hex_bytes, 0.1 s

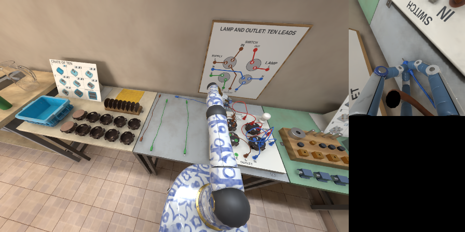R 436 696 662, 68 73 2, -73 68 -3, 4, tips 0 -5 143, 12 3 146, -11 4 145. Base. Head 12 52. Camera 717, 0 78 62, 100 0 0

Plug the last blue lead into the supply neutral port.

7FF7CC7BE800800800F00800800800800800800800800800800800800800800
